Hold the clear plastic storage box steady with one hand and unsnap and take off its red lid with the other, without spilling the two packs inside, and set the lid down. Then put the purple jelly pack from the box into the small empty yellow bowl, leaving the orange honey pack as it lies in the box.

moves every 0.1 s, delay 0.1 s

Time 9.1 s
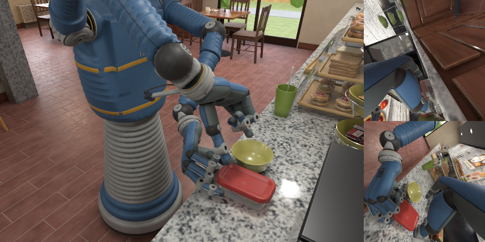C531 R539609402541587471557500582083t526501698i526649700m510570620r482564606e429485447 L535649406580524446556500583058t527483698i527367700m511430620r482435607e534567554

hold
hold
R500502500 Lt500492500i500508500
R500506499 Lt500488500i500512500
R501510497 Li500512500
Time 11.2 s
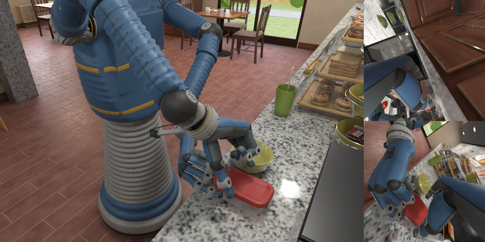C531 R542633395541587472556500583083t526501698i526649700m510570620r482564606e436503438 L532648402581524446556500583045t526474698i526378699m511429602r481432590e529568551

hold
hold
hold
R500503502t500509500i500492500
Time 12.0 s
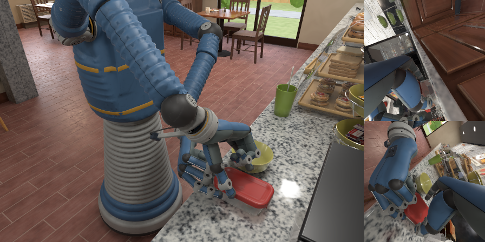C531 R542636395541587472557500582067t527512698i526639700m510570620r482564606e437504437 L532648402580524446556500583045t526474698i526378699m511428602r481432590e529568551

R500508502t500505500i500494500m500500498r500500499
Rt502517499i502484499m500500495r500500496
Rt503530497i503472497r500500495
Rt504533497i504470497m501499495r500500495
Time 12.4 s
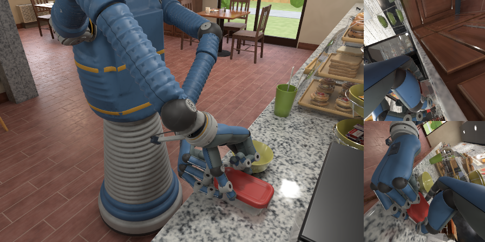C531 R542638395541586471557500582061t525515698i526633700m510570618r482565605e437506437 L532648402580524446556500583045t526474698i526378699m511428602r481432590e529568551

R499503502t504537496i504466496m501500495r500500495
Rm500500495r500501495
Rm500500495r500501496
Rm500500495r500501496
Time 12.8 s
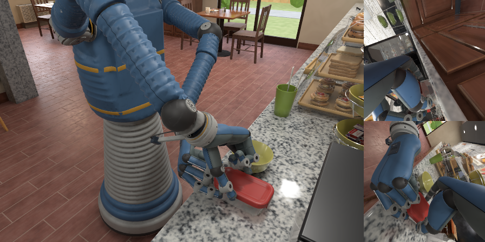C531 R542638395541586471557501582059t525516698i526632699m511570611r482565598e437506437 L532648402580524446556500583045t526474698i526378699m511428602r481432590e529568551

Rm500500495r500501496
Rm500500495r500501496
R499501502
R499499502m500501497r500502497
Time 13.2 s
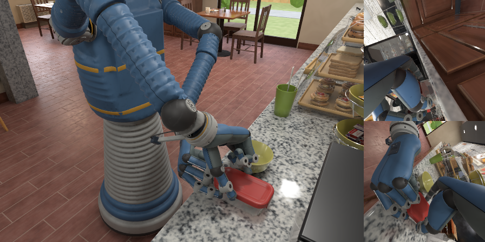C531 R542638395541586471557501582059t525516698i526633699m511570605r481566593e437506437 L532648402580524446556500583045t526474698i526378699m511428602r481432590e529568551

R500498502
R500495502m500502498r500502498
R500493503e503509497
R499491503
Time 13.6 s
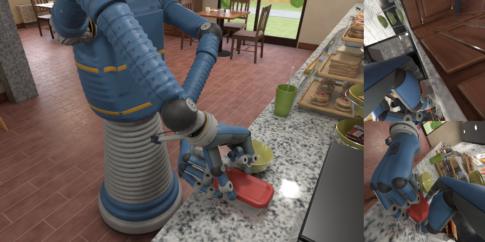C531 R542638395541586471557501582060t525516698i526633700m511571602r481568590e437506437 L532648402580524446556500583045t526474698i526378699m511428602r481432590e529568551

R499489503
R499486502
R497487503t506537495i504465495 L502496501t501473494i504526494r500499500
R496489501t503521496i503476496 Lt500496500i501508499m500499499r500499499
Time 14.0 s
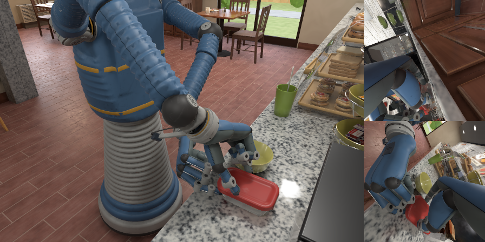C531 R543635395541586471557500582031t525537696i527617699m511572601r481569590e436504437 L530649402580525445557500582007t528447693i529401696m511428601r481432590e529568551

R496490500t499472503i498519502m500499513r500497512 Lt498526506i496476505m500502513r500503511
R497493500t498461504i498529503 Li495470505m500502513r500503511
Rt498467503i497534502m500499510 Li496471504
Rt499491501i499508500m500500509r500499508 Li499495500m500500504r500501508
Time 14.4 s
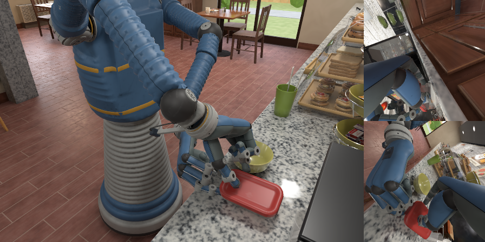C531 R542632395541587471557500582042t527529697i527622700m511570611r482566599e435502438 L532648402580524446556500583026t527460697i527386700m511431611r482435598e529568551

Rt500503500i500496500 Li501506500m500500504
Rt500503500i501494500r500499504 Lt500502500i501507499
R499498502t501492500i501506500 Lt500510501i500495500m500500504
Rt500484500i500515500 L500498502t500518501i500484500m500499503
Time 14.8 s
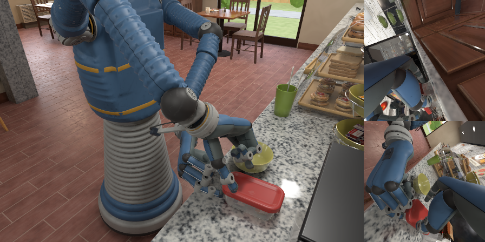C531 R543631395541587471557500582054t526520698i526630700m511570620r482565607e436502438 L532648402580524446556500583035t527467697i527382700m511431617r482436606e529568551

Rt500486500
Lt500510500
hold
hold
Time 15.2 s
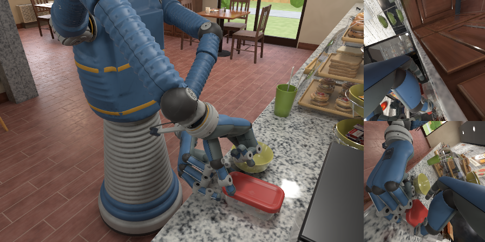C531 R542631395541587471557500582076t526506698i526644700m511570620r482565607e436502438 L532648402580524446556500583060t526484698i527366700m511430620r482436606e529568551

hold
hold
hold
L506497493500499500500e491516496
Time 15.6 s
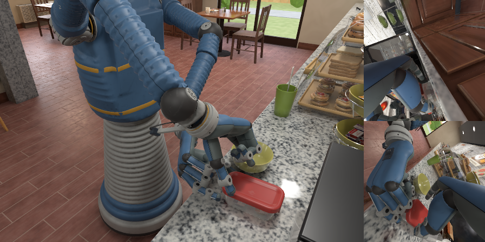C531 R542631395541587471557500582077t526505698i526645700m511570620r482565607e436502438 L532648402580524446556500583061t526485698i527366700m511430620r482436606e529568551

L512497486500498500500e488526496
L518499482500497500500
L518500485
L512500491
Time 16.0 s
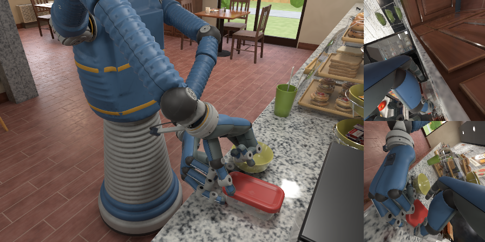C531 R542631395541587471557500582077t526505698i526645700m511570620r482565607e436502438 L535648398582525448554499584061t526485698i527366700m511430620r482436606e527572551

hold
hold
hold
hold
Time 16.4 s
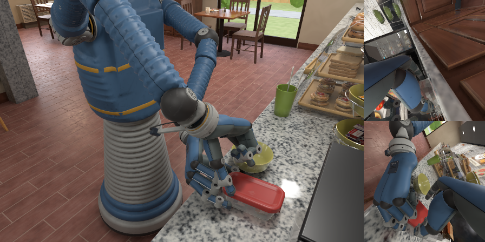C531 R543631395541587471557500582077t526505698i526645700m511570620r482565607e436501438 L538649395582524448553499584061t526485698i527366700m511430620r482436606e526574550

hold
L501498501t500488500i500507500
L502498501t500485500i500511500
Lt500486500i500511500
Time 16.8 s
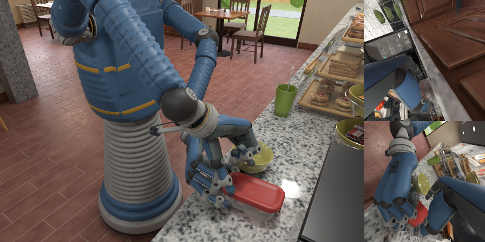C531 R543631395541587471557500582077t526505698i526645700m511570620r482565607e436502438 L539649395582524448554500584059t526483698i527367700m511430620r482436606e526574550

Lt500497500i500512500
Lt500497499i500506499m500500499
Lt501484497i502518497m500500495r500499496
Lt502469494i504527495m500501495r500500495
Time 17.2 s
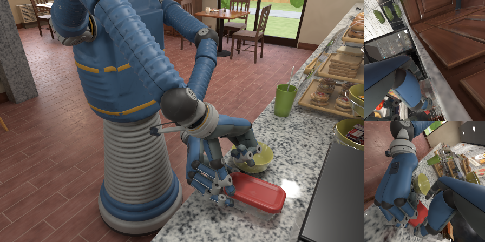C531 R543631395541587471557500582077t526505698i526645700m511570620r482565607e436502438 L539649395582524448554500584047t526476699i526376700m511430619r482436606e526574550

Lt502466493i504530494m500501495r500500495
R498499502501499501500 L498497502t502464493i504533493m500500495r500500495
R497500502 L497498503i504534493m500500495r500500495
R495502502501499502500 L494497505499501500500m500500495r500499495
